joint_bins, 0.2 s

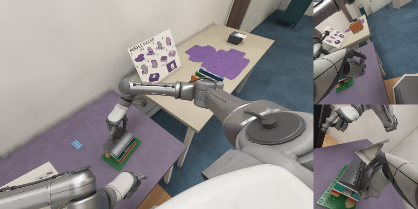R joints 45 40 -54 90 105 -68 -72, 549 -90 125, -9 19 -98, -38 90 21, 47, tips 11 7 134, 17 94 136, 7 47 80, -11 44 71. L joints 50 35 -87 132 -158 62 -124, 273 -33 128, -8 -6 -99, -50 87 -2, 0, tips 27 -85 102, 31 -119 131, 5 -43 71, -11 -40 63. Torso joints 823. Base. Camera 122 -43 778, 55 -36 -75, -54 -84 0

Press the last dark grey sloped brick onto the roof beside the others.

128 128 128 127 128 127 127 114 128 128 128 128 128 128 128 128 128 128 128 128 128 128 128 128 128 128 128 0 128 128 128 128 128 128 128 128 128 128 128 128 128 128 128 128
